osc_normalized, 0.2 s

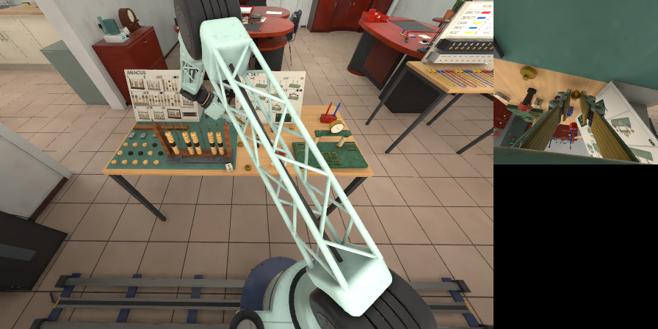R 865 248 808, 9 -70 -71, 99 12 1, 25. Base. Camera 55 211 1446, 62 1 -79, 1 -100 0

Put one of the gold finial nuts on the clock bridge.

[-0.006, -0.013, 0.187, 0.013, -0.246, -0.094, 0.84, 0.000, 0.000, 0.000]
